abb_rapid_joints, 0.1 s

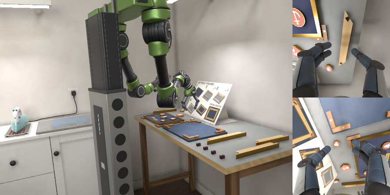R joints -34 12 100 -32 -87 -130, 517 9 947, 0 1 -100, -93 37 1, 54, tips 0 -36 145, 12 35 146, -12 35 146. L joints 13 17 90 -34 -86 -124, 574 403 931, -1 0 -100, 29 96 0, 50, tips 0 34 145, 12 -33 147, -12 -33 147. Torso joints 692. Base. Camera -621 -1159 1292, 54 83 -15, 83 -56 -6
T_ROB_R: MoveAbsJ [-34.3,12.3,100.1,-31.7,-87.5,-129.6], vmax, fine, tool0;
T_ROB_R: g_MoveTo 53.6;
T_ROB_R: Set_thumb [0.0,-35.9,145.2];
T_ROB_R: Set_index [11.5,34.9,146.5];
T_ROB_R: Set_middle [-11.5,34.8,146.4];
T_ROB_L: MoveAbsJ [13.5,17.4,90.3,-34.0,-86.1,-124.5], vmax, fine, tool0;
T_ROB_L: g_MoveTo 49.9;
T_ROB_L: Set_thumb [0.0,34.4,145.1];
T_ROB_L: Set_index [11.5,-32.6,146.7];
T_ROB_L: Set_middle [-11.5,-32.6,146.7];
Set_torso [692.1];
Set_base [0.0,0.0,0.0];

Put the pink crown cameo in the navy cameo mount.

T_ROB_R: MoveAbsJ [-26.3,9.3,103.9,-31.3,-87.7,-131.5], vmax, fine, tool0;
T_ROB_R: g_MoveTo 54.0;
T_ROB_R: Set_thumb [0.0,-35.7,145.3];
T_ROB_R: Set_index [11.5,35.7,146.5];
T_ROB_R: Set_middle [-11.5,35.3,146.5];
T_ROB_L: MoveAbsJ [8.2,23.6,80.1,-33.2,-81.3,-123.7], vmax, fine, tool0;
T_ROB_L: g_MoveTo 50.4;
T_ROB_L: Set_thumb [0.0,34.6,145.1];
T_ROB_L: Set_index [11.5,-32.3,146.5];
T_ROB_L: Set_middle [-11.5,-32.3,146.5];
Set_base [-0.2,-0.1,0.0];
